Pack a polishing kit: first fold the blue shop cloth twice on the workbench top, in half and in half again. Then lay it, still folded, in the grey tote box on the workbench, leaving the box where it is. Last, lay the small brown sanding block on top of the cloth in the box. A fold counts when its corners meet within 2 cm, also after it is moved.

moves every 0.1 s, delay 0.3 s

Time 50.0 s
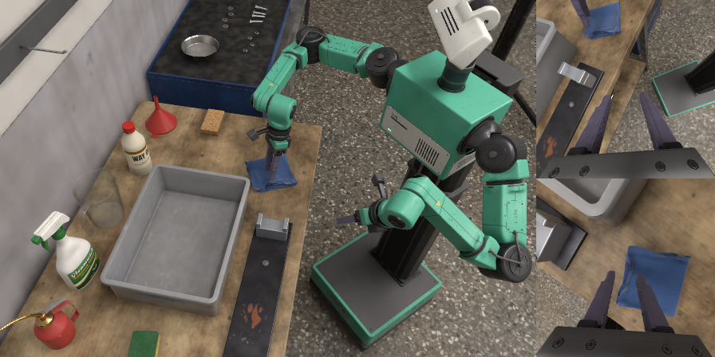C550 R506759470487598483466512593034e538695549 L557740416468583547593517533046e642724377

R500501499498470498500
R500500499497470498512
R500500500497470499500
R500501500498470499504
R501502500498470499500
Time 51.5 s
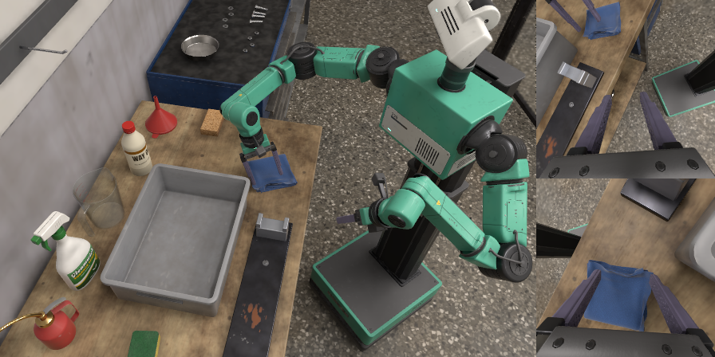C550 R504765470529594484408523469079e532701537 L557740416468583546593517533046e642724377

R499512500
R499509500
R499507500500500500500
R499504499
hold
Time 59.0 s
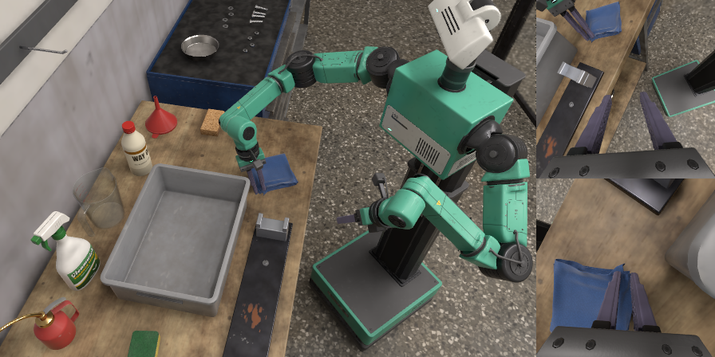C550 R499776467521596483407515468015e531706532 L557740416468583546593517533046e642724377

R504500502498501507500
R504500502498501505500
hold
hold
hold
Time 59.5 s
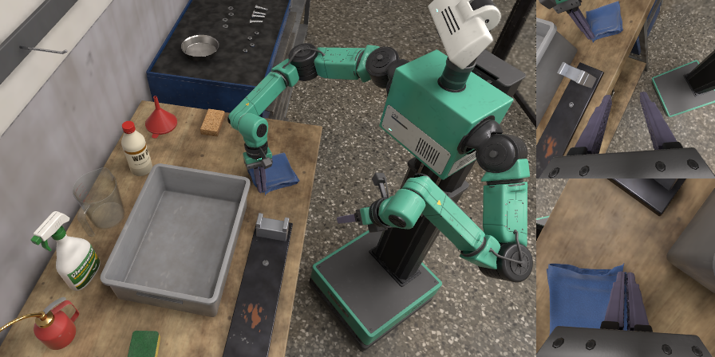C550 R500776468509597480405503470002e534704539 L557740416468583546593517533046e642724377

R501499500500500500511
R501497500500500500522
R501493500
R501489501500500501512
R502484503
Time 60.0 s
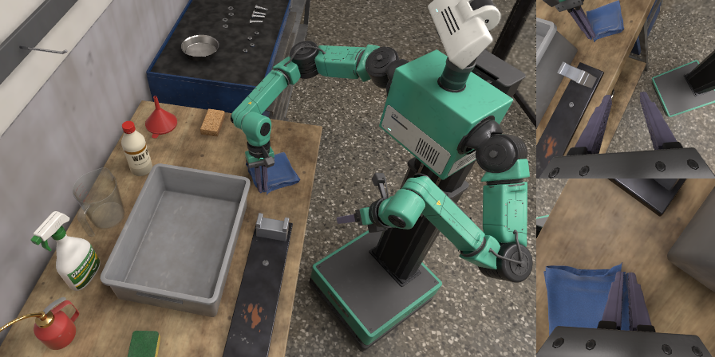C550 R501776468507597478405501470021e534703540 L557740416468583546593517533046e642724377

R503481505500500500510
R503480510500500502500
R503481512499500505500
R502488509
R502495504499500501500
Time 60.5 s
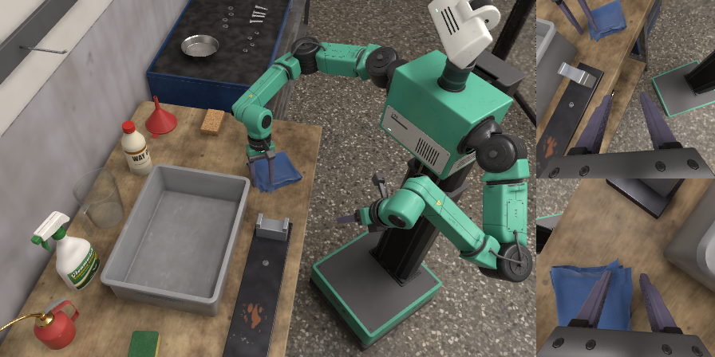C550 R501769469507597478405500470046e535701542 L557740416468583546593517533046e642724377

R501499500
hold
hold
hold
R502503497504497498488
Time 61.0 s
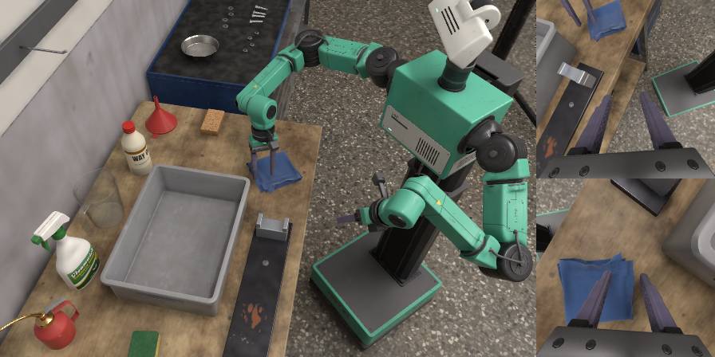C550 R501765472502597477405495470046e537697547 L557740416468583546593517533046e642724377

R502507493509495496473
R502511489512493495500
R503513489512493494478
R503514493508495496500
R502515498504497499500
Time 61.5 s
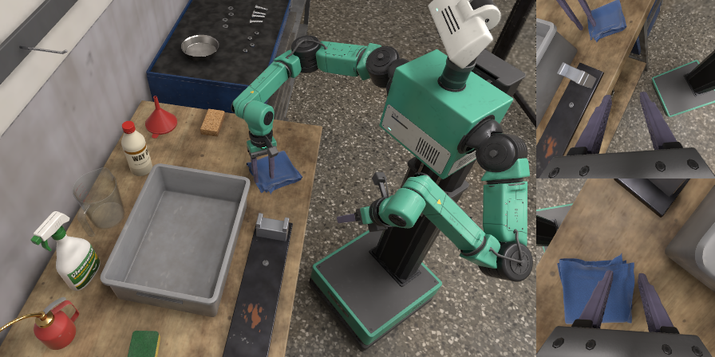C550 R502767470507599485406502466025e535700543 L557740416468583546593518533046e642724377

R502513501
R502509501
R501507501
R500507500
hold
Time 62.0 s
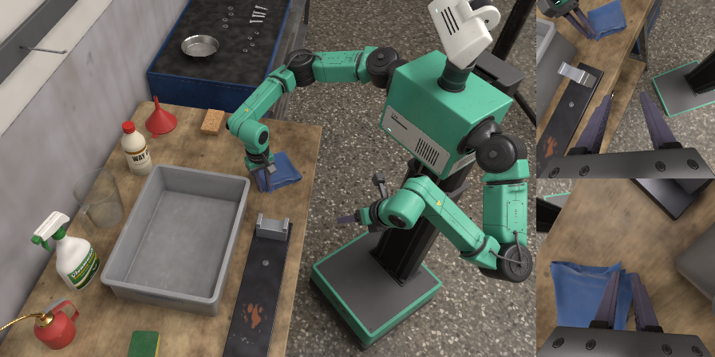C550 R502775468513599496409510460019e530704532 L557740416468583546593518533046e642724377

R501501500500500500492
R502502500500500501500
R503501501499500502500
R503501502498501504497
R503501502497501505495
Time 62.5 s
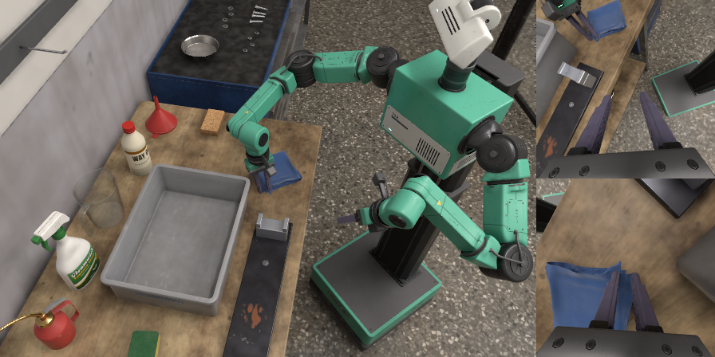C550 R502777468513599496409510460013e531705531 L558740416468583546593518533046e642724377

R504501502498500506500
R505501502498500505500
hold
hold
hold
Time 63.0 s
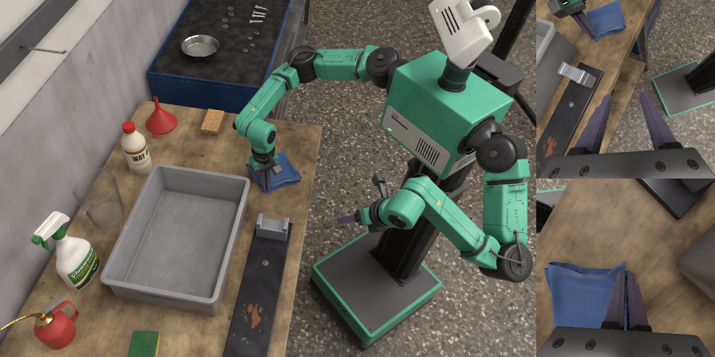C550 R503776468504600493408501460003e532704536 L557740416468583547593517533046e642724377

R502498501
R502496501
R501494501e499495501
R501493501500500500510
R501494501
R501495500500500500514
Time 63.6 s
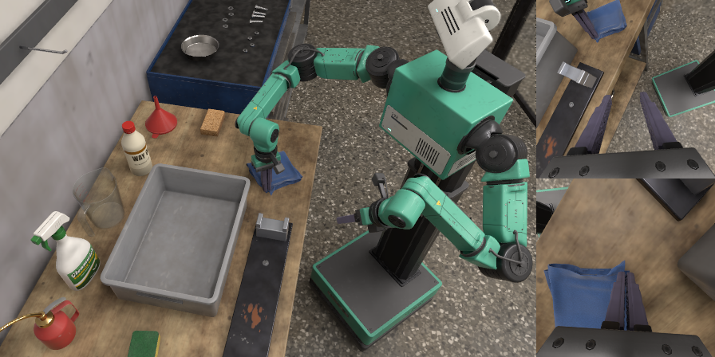C550 R504776468503600492408500460003e533703537 L557740416468583546593517533046e642724377

R501492500
R501488500500500500513
R501484503498500500500
R501483507496500499514
R501485510495500498500
